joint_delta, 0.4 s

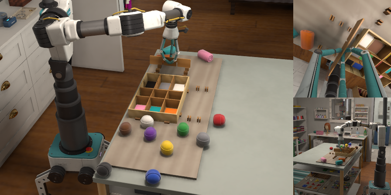R joints 104 9 -109 71 -72 78 -23, 560 87 113, -5 1 -100, -16 -99 0, 0, tips 0 -6 198, 5 5 198, -2 5 199. Torso joints 324. Base. Camera 668 -1788 1158, -11 82 -56, 99 10 -4

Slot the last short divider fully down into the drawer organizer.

R513647486602510513448550t500530485i466479480m534477478 B500500500
